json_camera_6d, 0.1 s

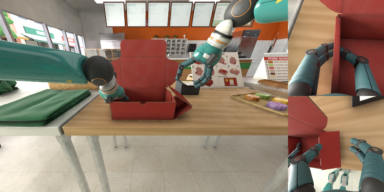R 189 -67 413, -28 66 70, 95 29 10, 72, tips 0 -45 146, 12 44 147, -12 44 147. L -122 27 458, -4 39 92, 100 4 3, 4, tips 0 13 145, 12 -9 146, -12 -8 147. Base. Head 0 22. Camera 227, 0 -93 -38
{"right": {"position": [0.189, -0.067, 0.413], "rotation": [0.134, -0.698, 0.704, 0.952, 0.288, 0.105], "gripper": 0.072, "thumb": [0.000, -0.045, 0.146], "index": [0.012, 0.044, 0.147], "middle": [-0.012, 0.044, 0.147]}, "left": {"position": [-0.122, 0.027, 0.458], "rotation": [0.030, -0.922, 0.387, 0.999, 0.043, 0.025], "gripper": 0.004, "thumb": [0.000, 0.013, 0.145], "index": [0.012, -0.009, 0.146], "middle": [-0.012, -0.008, 0.147]}, "base": [0.000, 0.000, 0.000], "head": [0.000, 0.385]}

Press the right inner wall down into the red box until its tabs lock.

{"right": {"position": [0.187, -0.059, 0.419], "rotation": [0.232, -0.680, 0.696, 0.858, 0.480, 0.183], "gripper": 0.073, "thumb": [0.000, -0.045, 0.146], "index": [0.012, 0.044, 0.147], "middle": [-0.012, 0.044, 0.146]}, "left": {"position": [-0.122, 0.031, 0.459], "rotation": [0.031, -0.925, 0.379, 0.999, 0.045, 0.029], "gripper": 0.000, "thumb": [0.000, 0.002, 0.141], "index": [0.012, 0.001, 0.142], "middle": [-0.012, 0.002, 0.143]}, "base": [0.000, 0.000, 0.000], "head": [0.000, 0.388]}
